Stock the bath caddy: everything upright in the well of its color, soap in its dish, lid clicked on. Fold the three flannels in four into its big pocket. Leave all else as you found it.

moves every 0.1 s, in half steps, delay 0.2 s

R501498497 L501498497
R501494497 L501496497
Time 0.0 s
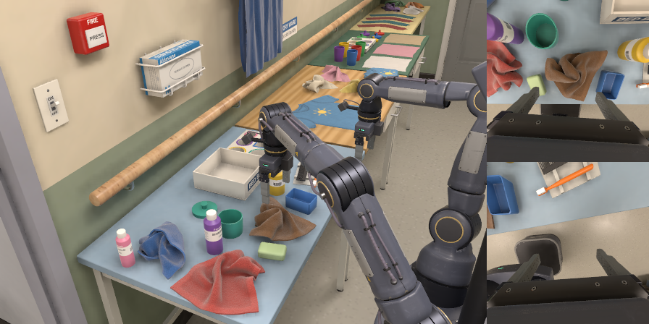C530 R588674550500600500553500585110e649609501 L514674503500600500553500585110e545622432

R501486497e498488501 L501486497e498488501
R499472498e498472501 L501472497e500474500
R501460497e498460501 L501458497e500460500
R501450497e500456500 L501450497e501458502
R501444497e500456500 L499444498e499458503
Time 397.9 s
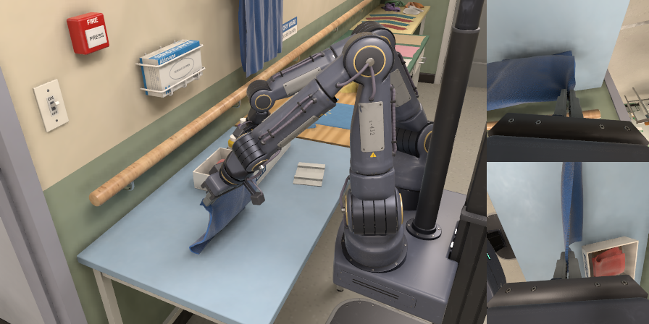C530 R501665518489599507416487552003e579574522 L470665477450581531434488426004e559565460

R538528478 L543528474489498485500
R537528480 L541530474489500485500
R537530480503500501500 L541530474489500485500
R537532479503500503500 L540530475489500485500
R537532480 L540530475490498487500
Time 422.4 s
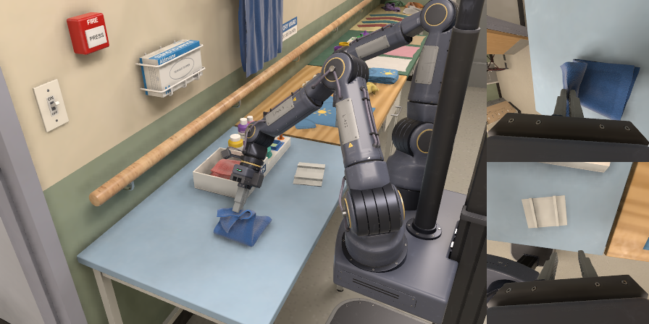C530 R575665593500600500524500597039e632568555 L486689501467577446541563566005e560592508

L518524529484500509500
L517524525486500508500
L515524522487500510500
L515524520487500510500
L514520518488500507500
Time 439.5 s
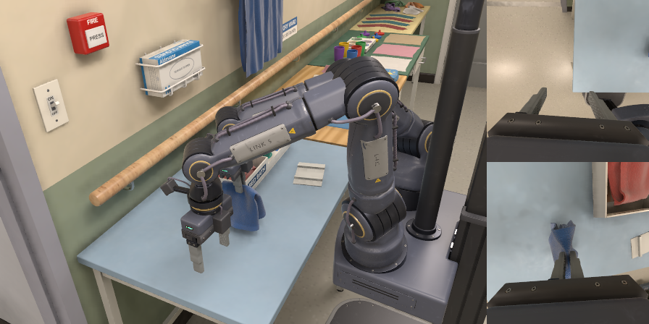C530 R489672511508598515548483586008e560593507 L476656419500600500553500585081e548568424

R503452559
R503452559
R499454561
R497460562502498499500
R496464564
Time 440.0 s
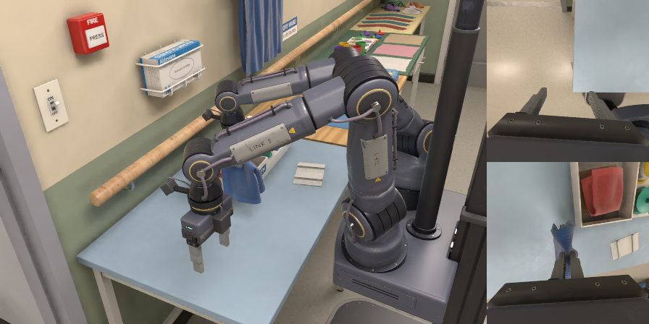C530 R489660526509598515547482587008e561589515 L476656419500600500553500585081e548568424

R495472567
R494480565
R491486568503498501500
R489490569
R489494569500498500500
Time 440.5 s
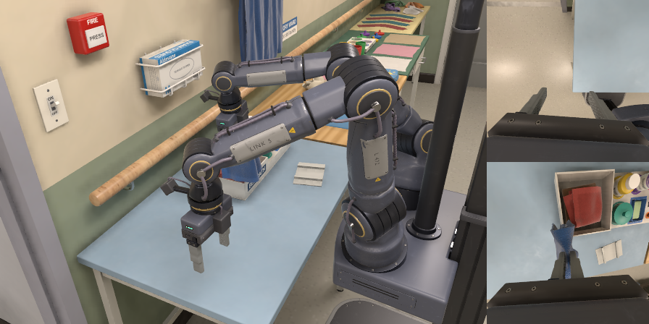C530 R487653543509598516546481587008e559589524 L476656419500600500553500585081e548568424

R488496572500498500500
R488496572
R488496572
R488494570500498500500
R487496568
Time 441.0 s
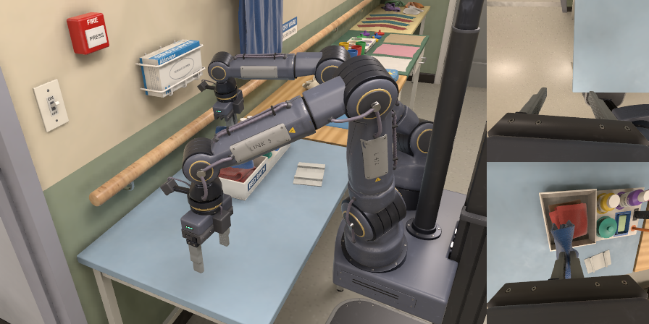C530 R483652561509598517545481587008e554594534 L476656419500600500553500585081e548568424

R490496565
R493496557
R496496547503498501500
R495498536
R497496525500498500500
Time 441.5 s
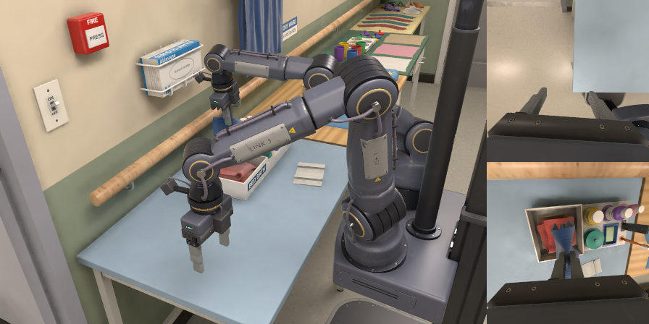C530 R480651577509598517544481588008e549603544 L476656419500600500553500585081e548568424

R499498518
hold
hold
hold
hold
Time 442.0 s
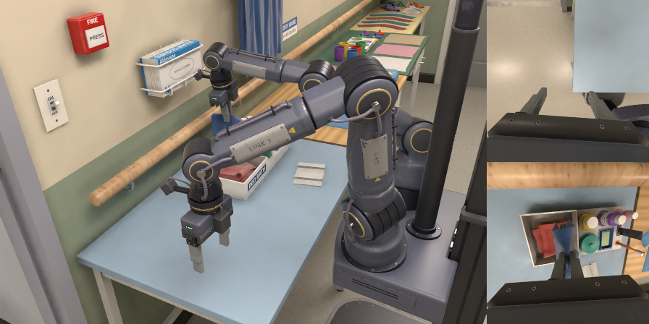C530 R479651580509598517543481588008e548607547 L476656419500600500553500585081e548568424

hold
hold
hold
hold
hold
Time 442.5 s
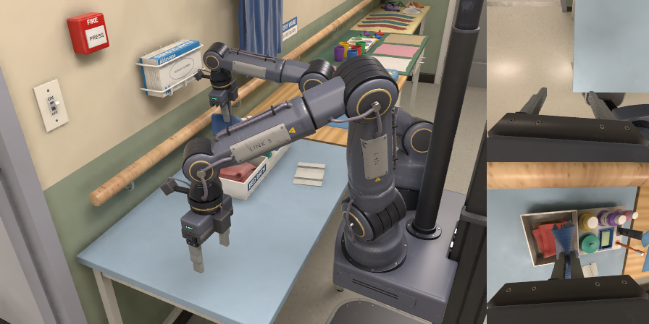C530 R479651580509598517543481588008e548607547 L476656419500600500553500585081e548568424

hold
hold
hold
hold
hold
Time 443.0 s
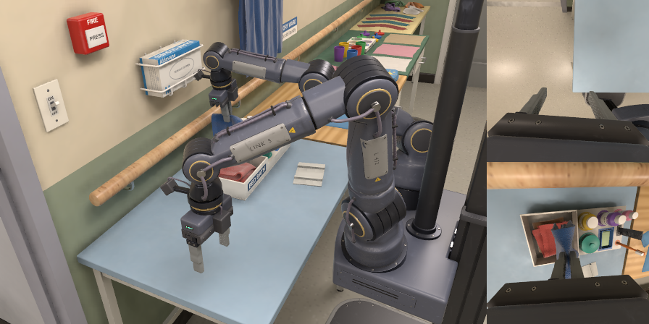C530 R479651580509598517543481588008e548607547 L476656419500600500553500585081e548568424

hold
hold
hold
hold
hold
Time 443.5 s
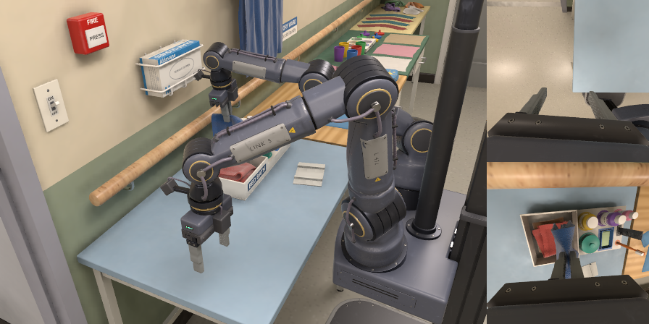C530 R479651580509598517543481588008e548607547 L476656419500600500553500585081e548568424

hold
hold
hold
hold
R505500502
R504504505500498500500
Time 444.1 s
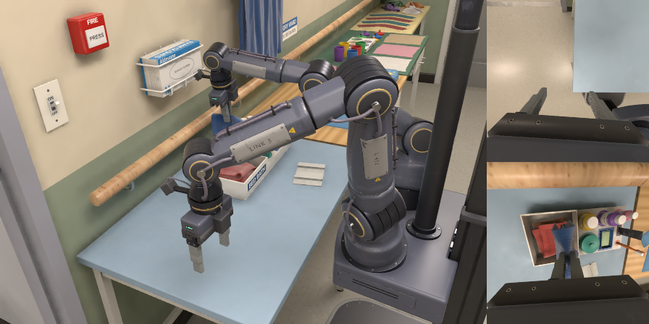C530 R479651580509598517543481588008e548607547 L476656419500600500553500585081e548568424

R506510508502496499500
R507516512502494499500
R509520516502492499500
R509522518503492501500
R509524518503492501500
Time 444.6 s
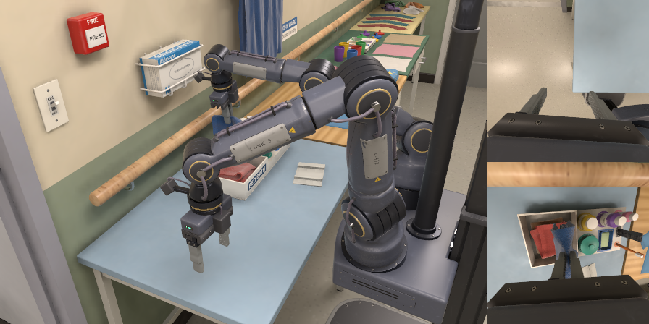C530 R479654582509598518541480589008e549605547 L476656419500600500553500585081e548568424

R509524516502492499500
R508524514502494499500
R508524514502494499500
R507522512
R506522510502496499500
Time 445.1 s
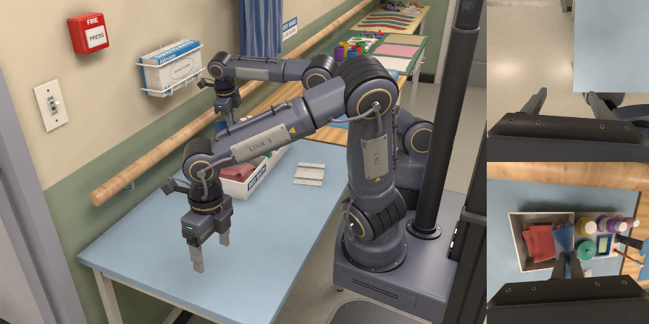C530 R481661586508598520536479591008e550603547 L476656419500600500553500585081e548568424

R505520507
R504518505502498499500
R503518501502498499500
R501516497502498499500
R500514494503498501500
